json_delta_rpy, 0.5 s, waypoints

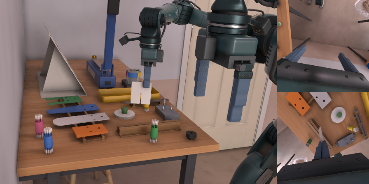R 505 -155 162, 0 -1 -100, -30 -95 1, 1. L 519 279 266, 0 0 -100, 0 100 0, 110. Base. Camera 794 708 438, -28 -91 -32, -96 27 6

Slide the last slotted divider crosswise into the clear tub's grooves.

{"right": {"position": {"x": -80.0, "y": -94.6, "z": 20.7}, "rotation": {"roll": 0.2, "pitch": 0.1, "yaw": -34.0}, "grip": 0.00}, "left": {"position": {"x": -0.1, "y": -0.2, "z": 0.3}}, "base": {"forward": 0.1, "left": 0.0, "turn_left": 0.0}}
